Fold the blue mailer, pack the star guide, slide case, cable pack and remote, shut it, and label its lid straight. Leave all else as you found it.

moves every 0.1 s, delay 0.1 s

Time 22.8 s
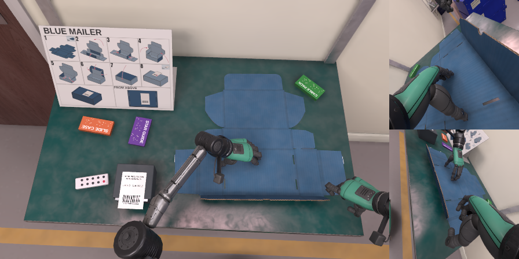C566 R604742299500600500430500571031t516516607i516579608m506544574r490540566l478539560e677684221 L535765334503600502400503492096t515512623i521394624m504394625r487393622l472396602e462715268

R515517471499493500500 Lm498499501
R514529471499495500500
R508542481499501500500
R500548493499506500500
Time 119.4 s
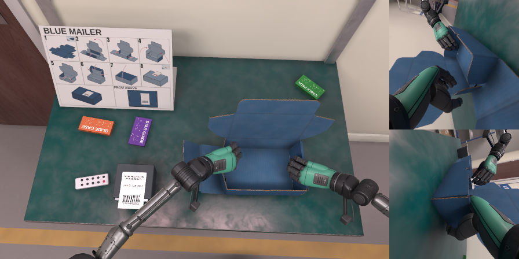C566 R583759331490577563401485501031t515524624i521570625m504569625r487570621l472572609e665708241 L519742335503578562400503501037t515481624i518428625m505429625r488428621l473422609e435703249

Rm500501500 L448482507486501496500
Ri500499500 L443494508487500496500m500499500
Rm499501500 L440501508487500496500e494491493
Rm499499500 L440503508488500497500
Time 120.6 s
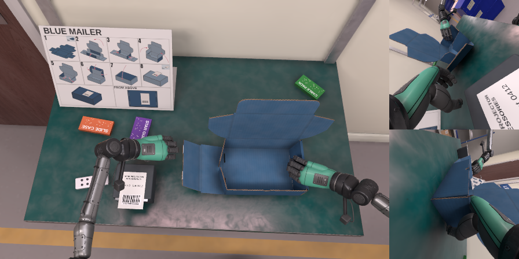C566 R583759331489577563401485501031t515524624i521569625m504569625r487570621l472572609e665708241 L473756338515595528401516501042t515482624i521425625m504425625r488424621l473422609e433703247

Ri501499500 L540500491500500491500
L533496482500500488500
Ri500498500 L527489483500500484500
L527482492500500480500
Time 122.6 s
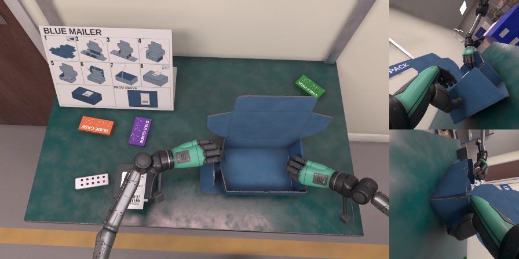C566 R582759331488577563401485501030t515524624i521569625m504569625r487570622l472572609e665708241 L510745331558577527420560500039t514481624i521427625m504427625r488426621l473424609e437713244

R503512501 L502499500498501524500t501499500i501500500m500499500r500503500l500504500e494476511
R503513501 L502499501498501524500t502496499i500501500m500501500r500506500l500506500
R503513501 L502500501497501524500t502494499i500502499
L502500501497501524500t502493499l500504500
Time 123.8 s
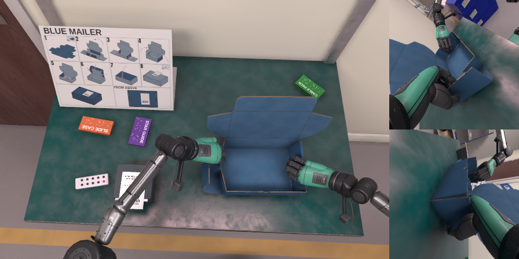C566 R582760331488578561401484501031t515524624i521570625m504569625r487570622l472572609e664708241 L508746331500598521400500501016t514467623i521437624m504434624r488437621l473435609e438699256

Lt502493498
Lt502492498i500504499m500503500r500502500
Lt502492498i500504499m500503500r500502500l499502500
Lt502491498i500504499m500503500
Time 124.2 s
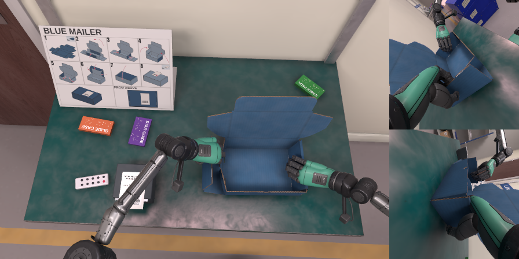C566 R582760331488578561401484501031t515524624i521570625m504569625r487570622l472572609e664708241 L508746331500598521400500501006t515462622i521443623m504439624r488440621l473438609e438699256

Lt502490497i500504499m500503499r500502500
Lt502489496i500504499m500503499r500502500l500503499
Lt503488495i500504499m500503499r500503500
Lt503487495m500503500
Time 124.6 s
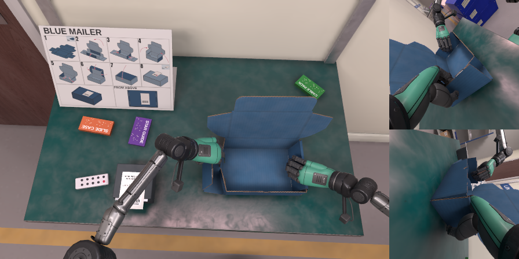C566 R582760331488578561401484501031t515524624i521570625m504569625r487570622l472572609e664708241 L508746331500598521400500501001t514460622i521446623m504442623r488442621l472438609e438699256

Lr500502499
Li499504499m500502500r500502499
L505498501t503486495
L514489501i500505499m500502500
L523481501t503485495l501502500
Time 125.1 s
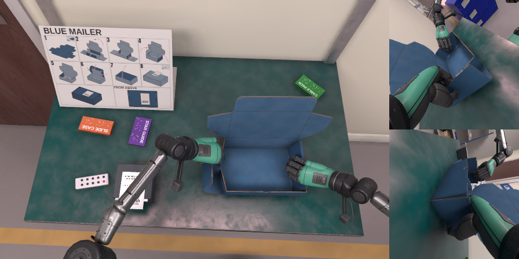C566 R582760331488578561401484501031t515524624i521570625m504569625r487570622l472572609e664708241 L508745331500598521400500501000t514461622i520447623m504444623r488443621l472438609e438699256

Ri500499500 L529478501i500504499e509493513
L533481501500500499500i500502499
L535486500i499500500r500501500l500505499
L532491499t504485496i500499500l500503499
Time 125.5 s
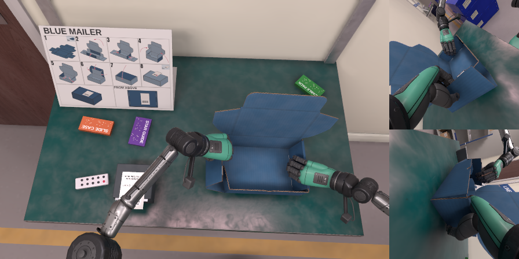C566 R582759331487578561401484500031t515524624i521570625m504569625r487570622l472572609e665708241 L515739331498598520400498501003t513466624i521449623m504446623r488443621l472435610e441697261

L522495500t502492498r500500499l500501500
L513498499t503493498m500499500r500500499l500498500
Lt503492498i500500499m500498500r500500499l500496500
Lt504491498i500498500m500497500r500498499l500496500
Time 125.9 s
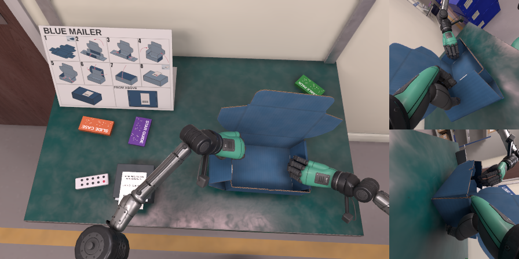C566 R583760331485577561402482499031t515524624i521570625m504569625r487570622l472572609e665708240 L523736331498598520400498500016t509478625i521448623m504446623r487442622l472435610e445697264

Lt504491498i500497500m500496500r500497499l500496500
Lt505494499i500490502m500491501r500492499l500494500
Lt507495498i500487502m500489501r501493499l500495499
Lt507496499i500488502m500490501r500490500l500497499
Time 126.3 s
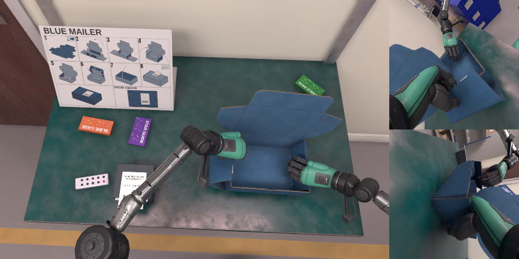C566 R582759331485578561402482499031t515524624i521569625m504569625r487570622l472572609e665708241 L524736331499598520400499500021t510478625i521444623m504441624r487438621l472430610e444697264

Lt505497499i500492501m500494501r500495501
Ll500501500
Lt500500501
L499497502t498506501i500494500m500495500r500495500l500496500
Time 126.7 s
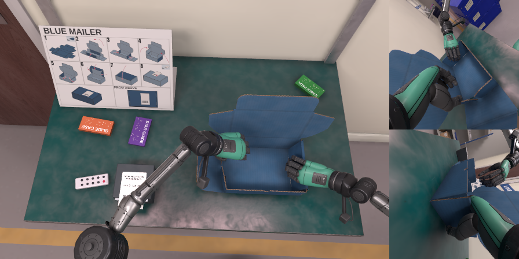C566 R582760331488578561401484501031t515524624i521569625m504569625r487570622l472572609e664708241 L524735331500598520400500501028t517474623i521432625m504431625r488430622l472427609e444697263

L492489502t498508501i500493500m500494500r500494500l500494500
L484481502500500499500
L475478501501500498500
L469480501503500496500t499501500
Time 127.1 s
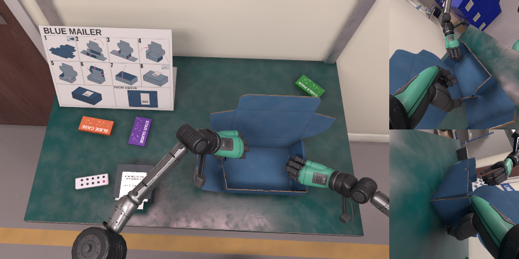C566 R582760331488578561401484501031t515524624i521570625m504569625r487570622l472572609e664708241 L521731331500598521400500501040t516481624i521425625m504426625r488424622l473423609e443696263

L465487501504500495500
L467494501503500494500
L472498501503499495500e485496481
L480499501502499497500e489495486
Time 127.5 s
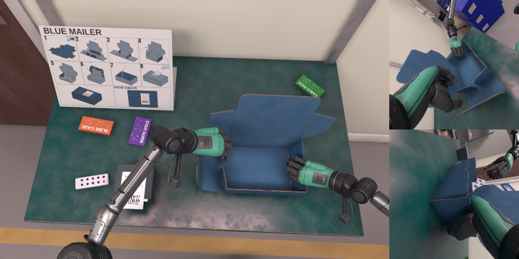C566 R582760331488578561401484501031t515524624i521570625m504569625r487570622l472572609e664708241 L510725331506597525400506501042t515482624i521424625m504425625r488424622l473422609e436694254

L490499501501500499500
hold
hold
hold
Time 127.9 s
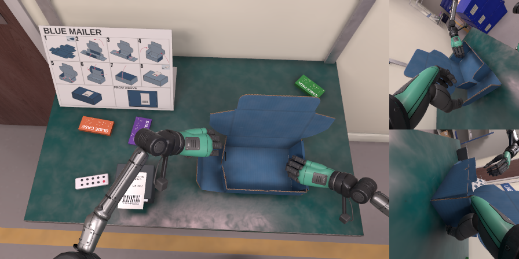C566 R582760331488578561401484501031t515524624i521570625m504569625r487570622l472572609e664708241 L503725331510596527401510501042t515482624i521424625m504425625r488424622l473422609e433693251

L501501502
hold
L502501502
L502500501
L502500501
Ri500499500
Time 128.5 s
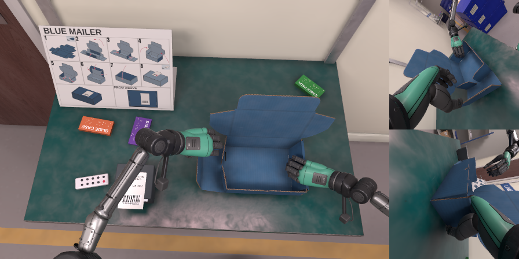C566 R582760331488578561401484501031t515524624i521570625m504569625r487570622l472572609e664708241 L503725331510596527401510501042t515482624i521424625m504425625r488424622l473422609e433693251

hold
R503512501 L502503502500496500500t500504500i500496500m500496500r500496500l500496500
R503514501 L505507502499485501500
R503515501 L508511501499475502500
R503517501 L509512501499471503500
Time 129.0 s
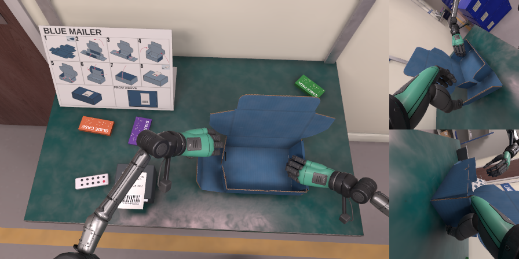C566 R582760331488578561401484501030t515524624i521569626m504569625r487570622l472572609e664708241 L504726331507596528401509492047t515484624i521422625m504422625r488421622l473419609e432693250

R503518501 L509512502500470503500
L510512503499470502500
L510512503499470502500
L510513503499471503500
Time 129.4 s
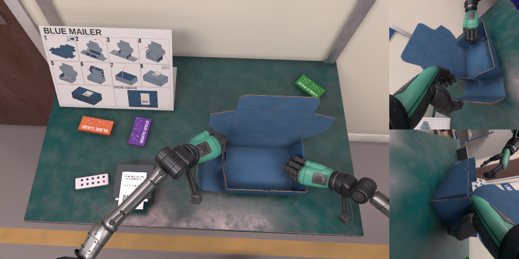C566 R582760331488579561401484502030t515524624i521569625m504569625r487570622l472572609e664708242 L506730331491596527412505453050t515485624i521421625m504421625r488420622l473418609e431692248

L509513504499470504500
L509513504499470503500
L508512504500470503500
L507513504499470504500
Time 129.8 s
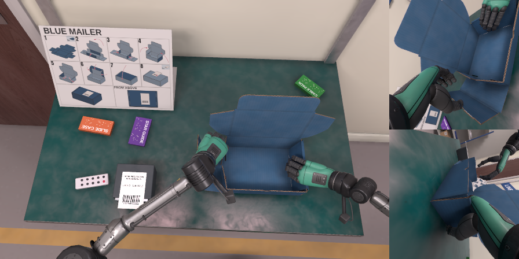C566 R582760331489579560401484502030t515524624i521569625m504569625r487570622l472572609e664708242 L509734331478595520439502421050t515486624i521421625m504421625r488420622l473418609e436696254

L507516505499471504500
Ri500500499 L507521505499472503500e526511522
L507529504499476502500
L506539504500481502500
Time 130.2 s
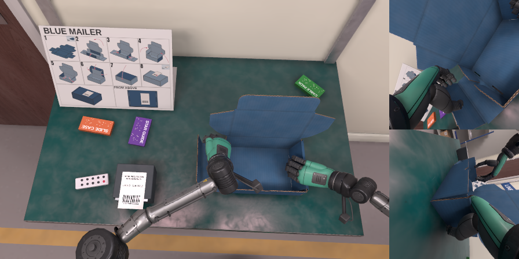C566 R582760331489579560401484502030t515524624i521569625m504569625r487570622l472572609e664708242 L511740331468595508475500403050t515486624i521421625m504421625r488420622l473418609e445701263

L508542503499486499500t500504500i500496500m500496500r500496500l500496500
Ri500500501 L515529502499492493500t500510500i500491500m500490500r500491500l500493500
L520513502500498489500t500515500i500486500m500485500r500486500l500490499
L518504502500500491500t500517500i500486501m500483500r500485499l500489497
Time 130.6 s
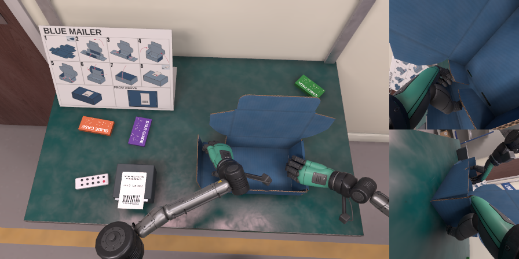C566 R582760331489579560401484502031t515524624i521570625m504569625r487570622l472572609e664708242 L515754331470595501497500400057t515489625i521417625m504417625r488416622l473414609e453708266

L514502502500500494500t501515499i500479498m500482500r500483500l500485493
L512501502499500495500t501517497i501482497m500487500r500489500
L513501501499501495500t501514496i501487496r500493500
L514501501500501494500t501511496i501495497r500497500l499496498
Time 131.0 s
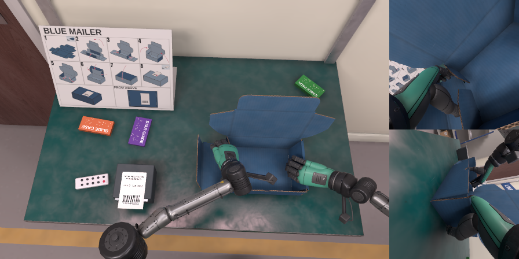C566 R582760331489579560401484502031t515524624i521570626m504569625r487570622l472572609e664708242 L521755331481598501497500400096t515508624i521394624m504396625r487396622l473399604e454710266

L514501501500500494500t501506497e502500501
L514500502500500494500i501498499
L514500502499500494500t502501499
L514501502499500494500t503500500i502497498
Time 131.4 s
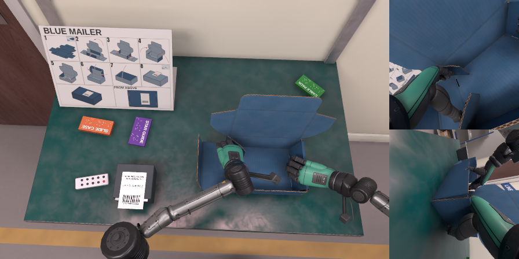C566 R582760331488579560401484501031t515524624i521570626m504569625r487570622l472572609e664708241 L527755331489599501497500400096t513517620i520393624m504394625r487393622l472395602e455710266

L513501502500500495500t499498500
L511501502500500495500t503498501
L509502502500500496500t499497501
L508502502499500497500t501497501
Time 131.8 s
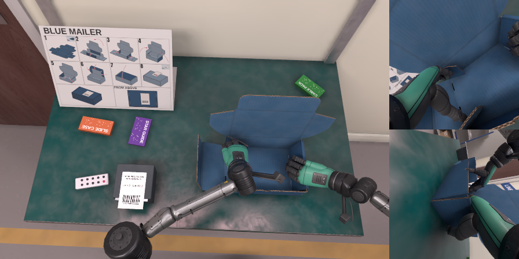C566 R582760331488579560401484502031t515524624i521570626m504569625r487570622l472572609e664708242 L532755331496600500496500400096t513515621i521395624m504394625r487393622l472395602e456711266

L507502503499500498500t504497501
L504501505t504498501
L502501508500500499500t500498500i500497499
L501501509t499499500i499499500
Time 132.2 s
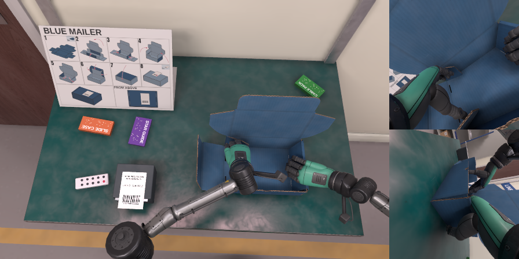C566 R582760331489579560401484502031t515524624i521570626m504569625r487570622l472572609e664708242 L534755331500600500497500400096t516511622i522395624m504394625r487393622l472395602e457712267

L501501509t502500500
Lt503500500
L501501503t504500500m500495499
L501501498t502499500
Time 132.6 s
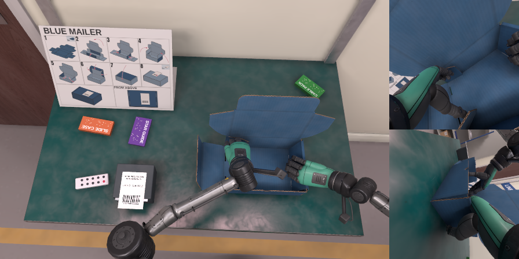C566 R582760331489579560401484502031t515524624i521570626m504569625r487570622l472572609e664708242 L534755333501600500496500400096t516510623i521394624m504398626r487393622l472395602e458712267

L501502495t499499500m501493498
L501502492t501500500
L501502491m501497499
L502502491t501501500
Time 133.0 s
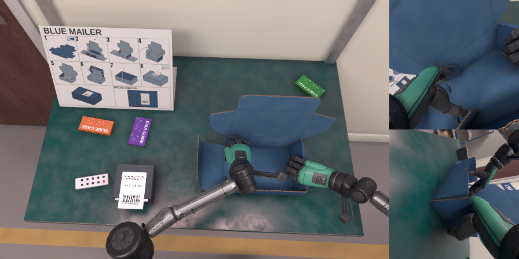C566 R582760331489579560401484502031t515524624i521570626m504569625r487570622l472572609e664708242 L534755331501600500497500400096t517508623i521394624m504392625r487393622l472395602e457713266

L502502494t498501500m500499500
L501501497t501502499m500502500
L499496502t498495502i500508501m499507501r500504500l500503502
L496485509499502501500t498490502i500514502m499513501r500510500l500507504
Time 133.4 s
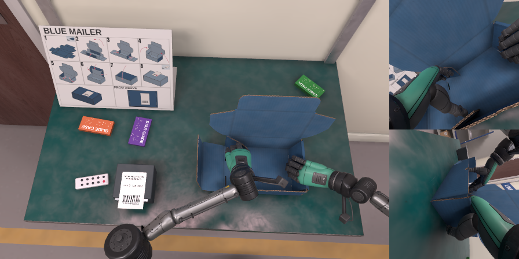C566 R582760331489579560401484502031t515524624i521570626m504569625r487570622l472572609e664708242 L535755328501600500497500400096t518507623i521394624m505391624r487393622l472395602e456713265

L492472512500505502500t497488501i500515501m500514501r500511500l500509505e494483506
L487461508500511505500i500511500m500512500r500511499l501509504
L484460503501518506500t499495499i500510500m500512500r500511500l501510504
L481469501503524505500t500492500i500510500m500512500r500511500l500509502
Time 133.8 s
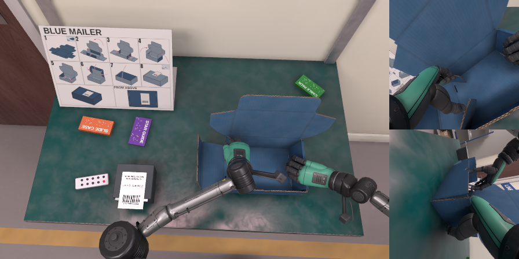C566 R582760331488579560401484502031t515524624i521570626m504569625r487570622l472572609e664708242 L531745330497600501489500401072t515495625i521411626m504406625r488405622l472404607e454707267

L478481502504527502500t500487500i500511500m500512500r500512500l500510501
L475490503504528501500t500498500i500501500m500504500r500507500l500507500
L474493504505529501500t500491499i500504499m500502499r500507500l500507500
L474494504505529501500t500500499i500503500m500503500r500503500l500503500
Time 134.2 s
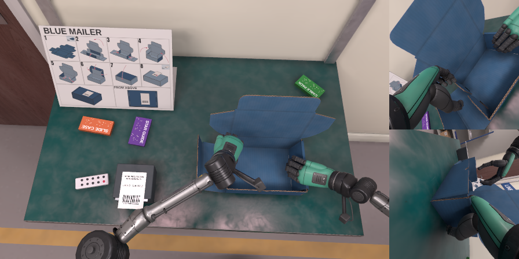C566 R582760331489579560401484502031t515524624i521570626m504569625r487570622l472572609e664708242 L522735330494600508455504411050t515485625i521422626m504419625r488419622l473416609e443701260

L473493505505529501500t500497500m500505500r500504500l500504500
L473494505505528501500t500498500
L473494505505528501500t500493500i500503500m500501500r500502500
L472494505505529501500t500500501i501500500m500501500
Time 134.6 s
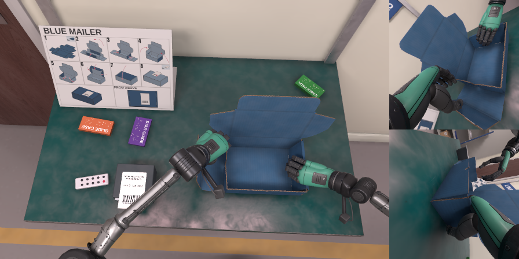C566 R582760331489579560401484502031t515524624i521570626m504569625r487570622l472572609e664708242 L511732331497599517423509437045t515484624i521424626m504423625r488423622l473421609e434696251

L472494505505529501500t500500501m500501500
L473494505505529502500t500502500i500499500e497496497
L478495504505525501500
L488497503503515501500
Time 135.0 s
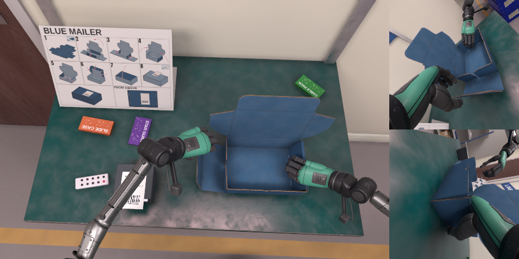C566 R582760331489579560401484502031t515524624i521570626m504569625r487570622l472572609e664708242 L500729333504597524404511473042t515482625i521425626m504424625r488424622l473422609e431695247

hold
hold
L502501503
hold
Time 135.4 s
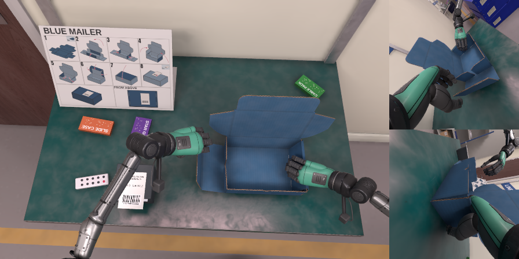C566 R582760331489579560401484502031t515524624i521570626m504569625r487570622l472572609e664708242 L496728333507596526402511487042t515482624i521425626m504424625r488424622l473422609e431694248

L496503505500501500500
L484506511501506499500
L473513518502510498500
L468524522503511498500
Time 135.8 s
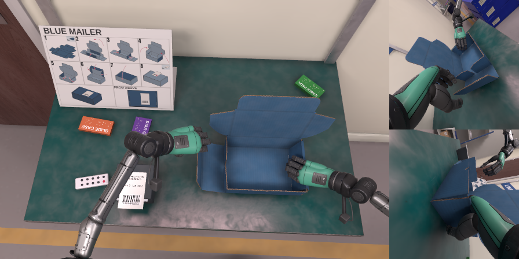C566 R582760331489579560401484502031t515524624i521570626m504569625r487570622l472572609e664708242 L495729334508596526401511488042t515482624i521425626m504424625r488424622l473422609e432695248

L472538519502510498500
L483550512
L495556506500502499500e507516502
L504555503500500497500
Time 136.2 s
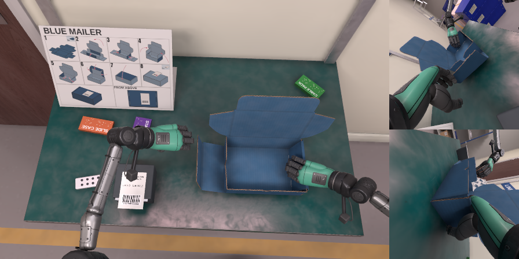C566 R582760331489579560401484502031t515524624i521570626m504569625r487570622l472572609e664708242 L483742341516595527401515503042t515482624i521425626m504424625r488424622l473422609e436701252

L511545498500500493500
L519524487500500489500
L524503481500499486500
L527489485500500482500
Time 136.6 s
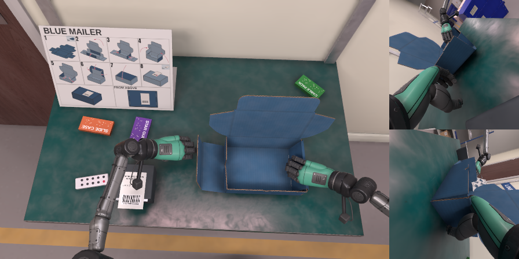C566 R582760331489579560401484502031t515524624i521570626m504569625r487570622l472572609e664708242 L488760338525593526403525504042t515482624i521425626m504424625r488424622l473422609e437708250

L529483494499500478500
L530482500499500476500
L532483501499500478500
L534483501499501482500e509512503
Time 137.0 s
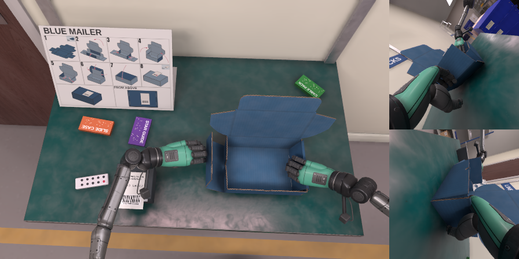C566 R582760331488579560401484502031t515524624i521570626m504569625r487570622l472572609e664708242 L499753334550582526414551502041t515482624i521426626m504425625r488424622l473422609e437712246

L537484501499501488500e508507504
L539487501500500497500i501497500e505502506
L539491500500500506500e503496508
L534495501500500515500i501497500e500487512
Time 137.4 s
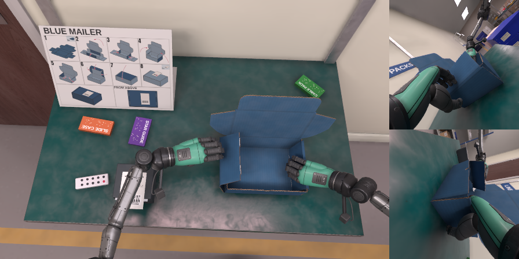C566 R582760331488579560401484501031t515524624i521570626m504569625r487570622l472572609e664708242 L514745333564573526424565502041t515482624i521426625m504425625r488424622l473422609e440716247

L526497502500500518500
L514500502500500512500i500498500
hold
hold
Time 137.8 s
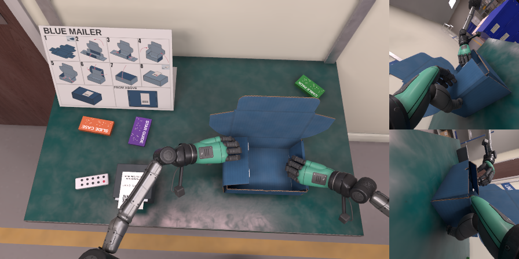C566 R582760331489579560401484502031t515524624i521570626m504569625r487570622l472572609e664708242 L524744333548584526413549503043t515482624i522424625m504425625r488424622l473422609e441711252

hold
Li500501500
R503516501 L503503502500499503500
L506509501502499510500i499501500
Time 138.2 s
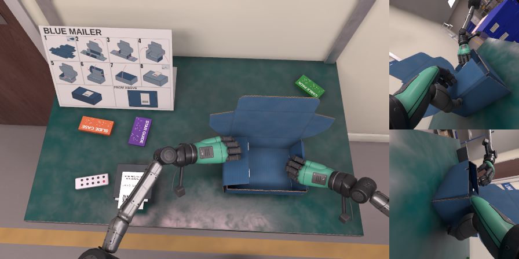C566 R582760331489579560401484502031t515524624i521570626m504569625r487570622l472572609e664708242 L524744333548584526413549503043t515482624i521423625m504425625r488424622l473422609e440711252

L508512501504498516500t500499500i499501500
L508513501505498519500
L506513501504499519500i500502500
L504516501504499518500
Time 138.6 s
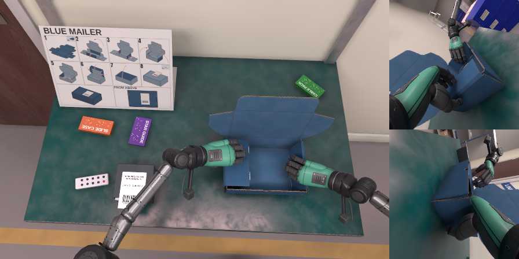C566 R582760331489579560401485502031t515524624i521570626m504569625r487570622l472572609e664708242 L525748333529590532404529503043t515482624i520423625m504425625r488424622l473422609e440707253

L503516501504499515500i500502500
L502511502
L501505502501500503500i501501501
hold
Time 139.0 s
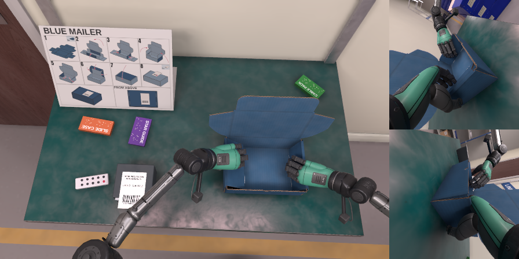C566 R582760331489579560401485502031t515524624i521570626m504569625r487570622l472572609e664708242 L526753332513592537401513503041t515481624i520425625m504425625r488424622l473422609e441705256

hold
hold
L500506502500500499500
L498510502501499498500t500498500i500503499m500503500r500503500l500503500
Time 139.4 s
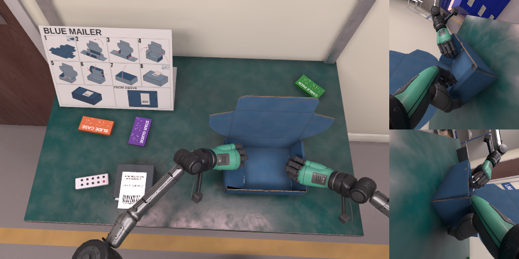C566 R582760331489579560401485502031t515524624i521570626m504569625r487570622l472572609e664708242 L525753332513592537401513503041t515481624i521425626m504425625r488424622l473422609e441705256

L497513502502499499500t500495500m500505500r500505500l500506500
L496513502502500500500m500505500r500505500
L496512502502500500500t500496500i500499500m500505500r500505500l500505500
L495512502502500500500t500496500m500505500r500505500l500505500
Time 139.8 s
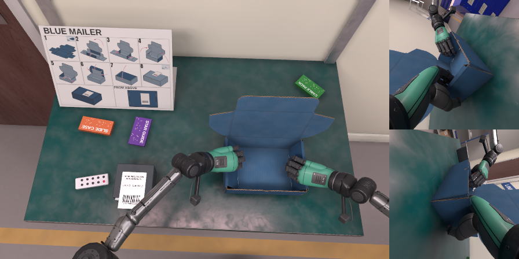C566 R582760331489579560401485502031t515524624i521570626m504569625r487570622l472572609e664708242 L524756332514590540401514503033t515477624i521429625m504429625r488429622l473427609e440706254

L495511502502499500500t500496500m500500501r500505500l500505500
L495510502502499501500t500496500m500499500r500505500l500505500
L495510501502500501500t500496500r500501500l500505500
L495509502502500500500t500496500l500504500
